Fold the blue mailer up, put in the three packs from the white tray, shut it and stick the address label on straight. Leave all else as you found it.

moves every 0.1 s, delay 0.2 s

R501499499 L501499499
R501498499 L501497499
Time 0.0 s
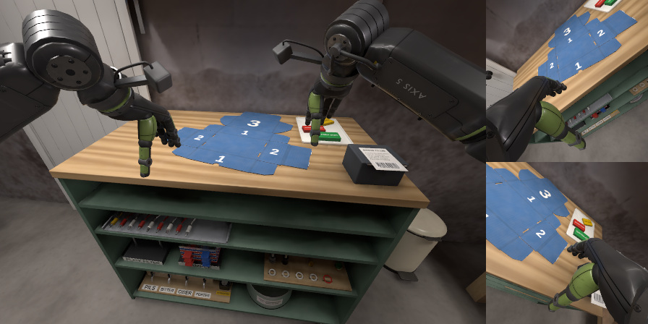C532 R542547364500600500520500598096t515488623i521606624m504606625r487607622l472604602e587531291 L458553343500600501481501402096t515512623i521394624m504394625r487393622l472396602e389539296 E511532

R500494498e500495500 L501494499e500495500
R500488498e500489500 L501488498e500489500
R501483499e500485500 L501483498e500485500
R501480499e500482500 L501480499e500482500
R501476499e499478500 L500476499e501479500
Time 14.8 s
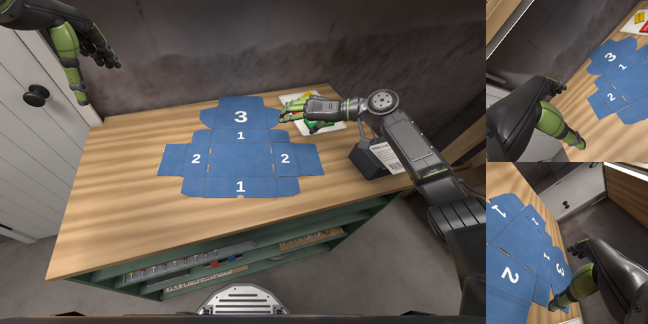C551 R544607375463583542410458504096t515488623i521605624m504606625r488606622l472604602e603590286 L437548338500600502496502400096t515512623i521394624m504394625r487393622l472396602e378534277 E500552

R499506506m500496500r500496500l500496502 L507529523510520499500t500495501i500504501r500503500l500501501
R499507506500500501500t500507501i500497501m500499500r500495500l500495502 L507530523511520499500t500489502i500508501m500506500r500505500l500503502
R500506506501499502500t500502500i500497500m500496500l500498501 L507530523511520499500t500498500i500502500m500501500e495514492
R501506505t500507501m500498500r500496500l500497501 L507529523511520500500t500490501i500505500m500503500r500505500l500504502e497513496
R500506505500500502500t500517501i500492501m500495500 L507528523511520500500t500502498i500501499m500505500l500501500
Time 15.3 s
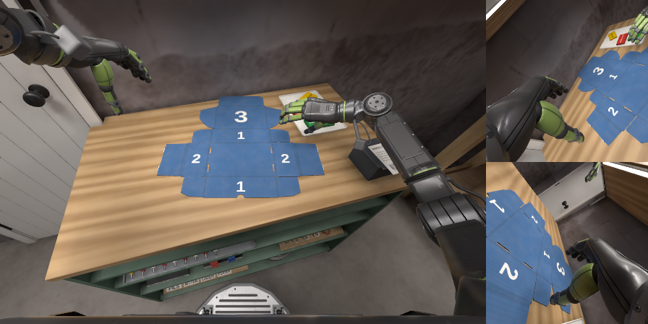C551 R544611378459581542411455502083t515499625i521596626m504599625r488597622l472597606e598591289 L442565352505598520458520412082t515500626i521404626m504401625r488402622l472401605e374545272 E500552

R500506506500500502500t500503500i500497500m500495500r500496500l500499501 L507529523510521499500t500501500i500501500m500502500r500504500l500504502
R500506506501499501500t500497499m500495500l500498501 L507530524510521499500t500489500i500506500m500505500r500503500
R500505506501499501500t500495499i500500499m500495500r500496500l501496502 L507529524511520499500t500498499i500504500m500505500r500505500l501505502
R500506506501499502500i500499499 L507529523511520500500t500501499m500505500
R500507506t500503500i500497500m500496500r500496500l500496501 L507529523511520500500t500502499i500503500m500505500r500505500l500503501
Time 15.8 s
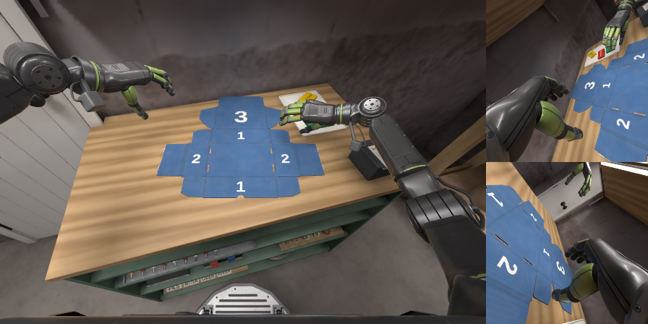C551 R544615382457580542412452501072t515504625i521591626m504592625r488592622l472594607e595592291 L446581364516593532431534436071t515493626i521409626m504406625r488407622l472405607e374552274 E500552

R501506506500500502500i500499500m500499500l500497501 L507529524511520500500i500501500m500501500l500503501
R501505506500500502500t500511500i500495501m500497500r500496500l500497501 L507530524511521500500t500488500i500505500m500502500r500503500l500504501
R500506506501499502500t500503500i500496500m500497500 L507532524511521499500t500496500i500503500m500505500r500503500l500504501
R500506505t500499500i500500499m500499500 L507534523511519498500i500503500
R500506505500500501500t500510499i500494499m500495499l500499500 L506538521510515497500t500492500i500504500l500501500e537526526
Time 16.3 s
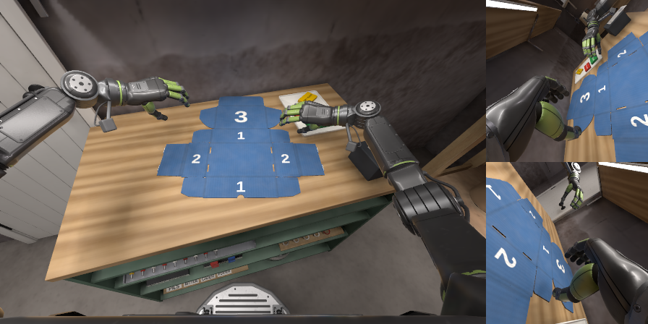C551 R544620386453578542414449499060t515511625i521586626m504586625r488586622l472588609e589591295 L451600379533585541413544478061t515489625i521414626m504412625r488414621l473412609e387570287 E500552

R500505504500500501500t500499500i500501500m500499500r500499500l500498500 L505542518508512496500t500499500i500502500m500502500r500502500l500501500e540521526
R500504503501500501500t500508499i500495500m500496500r500497500l500497500 L503540514505508496500t500496500i500502500m500502500r500503500l500502500
R500503502501499501500t500497500i500498500m500498500l499500499 L502534509503504496500t500489498i500506499m500506499
R500500501l500499500 L500520504502501497500t500502500i500501500m500502500
R500499499 L500508500
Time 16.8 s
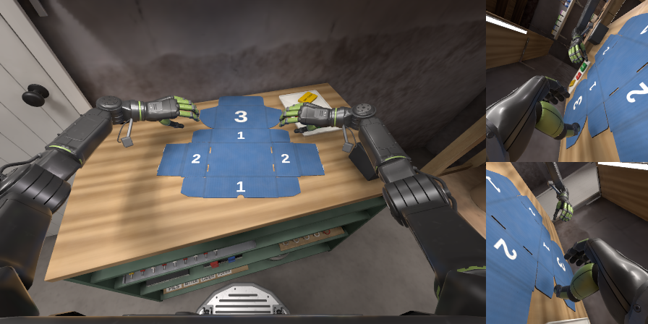C551 R543623389451576542415447498052t515515624i521583625m504583625r488584622l473585610e585590298 L454619388547578541414552501053t515485625i521417626m504417625r488417622l472415609e403580297 E500552

Li500498500
Lt500503500
hold
hold
L500498499
L500497498
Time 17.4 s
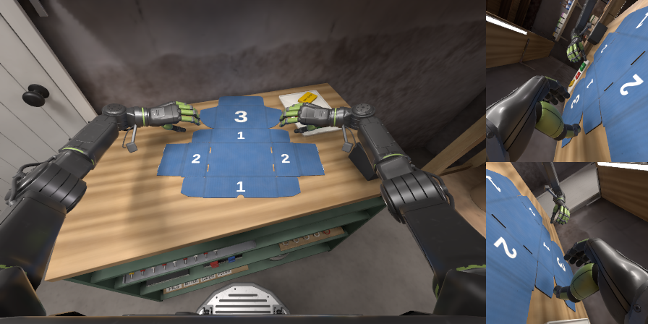C551 R544623389451576542415447498054t515512625i521582625m504582625r488583622l472584610e584589299 L454623389549576542415553502055t515488625i521418625m504418625r488417622l472415609e408582299 E500552

hold
hold
hold
R497516497 L507518495
R494530495 L512535493
R491522495 L513526495
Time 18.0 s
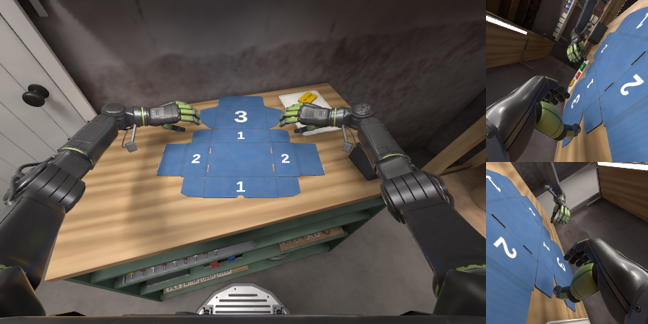C551 R543623389451576542415447497054t515512625i521582625m504582625r488583622l472584610e584589299 L453623389549576542415553502055t515488625i521418625m504418625r488417622l472415609e408582299 E500552

R490506497 L511507497
R490503497 L511501497
R489502498499500500500t503497500 L511501498500500500500
R491501499t504498500 L508501499t504500500
R493501499499500501500t506501500 L507500499
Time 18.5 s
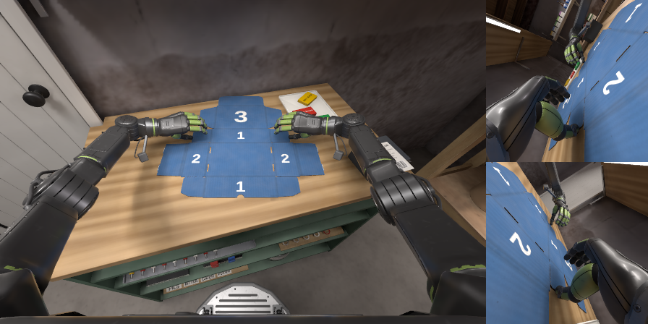C551 R540631389451576543415447497054t512513624i521582625m504582625r488583622l472584610e580591300 L459632387549576543415553502055t512489624i521418625m504418625r488418622l472415609e412587300 E500552

R495501499t507504501 L506499500t506496500
R496499498t507506501 L504498499t506494500
R497497498t507508501 L504495498t506492501
R497493497t508509501 L504491497t506491501
R495488497500500500500t507510500 L505487497499500500500t505489500e494493500
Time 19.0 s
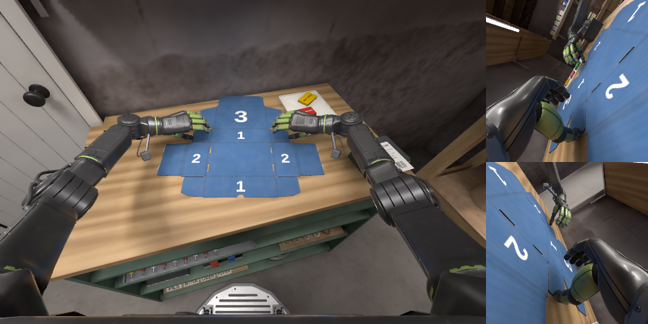C551 R538630389452577542415448499061t512506624i521582625m504582625r488583622l472584610e580592300 L461631388548577543415552501061t513494624i521418625m504418625r488418622l472415609e412587299 E500552

R493484497499501498500t505513500 L507483498499499503500t504486500
R489480498499502495500t503514500 L511480498499498505500t503485500
R485479498498502493500t503516500 L516479498498498506500t503484500
R479479499498503493500t503518499 L521479498498498507500t503482499
R474481499498503494500t501507500r500496500l500496500 L526481499498497506500t502492500r500505500l500505500
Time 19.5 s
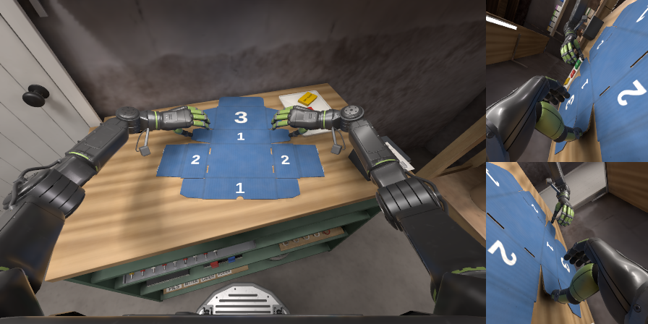C551 R536625388457580542412452501062t517504624i521582625m504582625r488583622l472584610e584592297 L462626387542580543412547499062t516495624i521418625m504418625r488418622l472415609e406584297 E500552

R471487499499501497500t500511500i500496500m500498500r500494500l500494500e495494506 L530487499498498504500t502489500i500505500m500503500r500503500l500503500
R469493499499500500500t501511500i500495500m500497500r500496500l500496499 L532493500t502490500i500506500m500504500r500504500l500504500
R468501499t502514500i500495500 L532501500499501498500t503488500i500506500
R469510500500498504500t504515500i500495500m500497500r500497500l500498500 L530511501500502496500t504487499i500506499m500504499r500504500l500504500
R474519501500498505500t504511499i500493499m500494499 L524518501500502495500t503491499i500508499m500507499
